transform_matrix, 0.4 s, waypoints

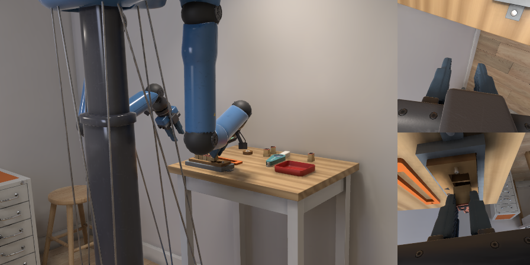R 367 -3 63, 8 62 -78, -100 1 -9, 20. L 388 227 105, 53 2 -85, -85 2 -53, 37. Base. Camera -938 -1135 475, 72 67 -19, 68 -74 -4
right matrix: 0.047 -0.996 0.075 0.367 -0.783 0.010 0.622 -0.003 -0.620 -0.088 -0.780 0.063; gripper: 0.020
left matrix: -0.005 -0.847 0.532 0.388 -1.000 0.019 0.021 0.227 -0.028 -0.532 -0.846 0.105; gripper: 0.037
base: 0.000 0.000 0.000

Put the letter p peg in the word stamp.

right matrix: 0.039 -0.997 0.070 0.367 -0.784 0.013 0.621 -0.005 -0.620 -0.079 -0.780 0.057; gripper: 0.000
left matrix: -0.005 -0.847 0.532 0.389 -1.000 0.019 0.022 0.227 -0.028 -0.532 -0.846 0.105
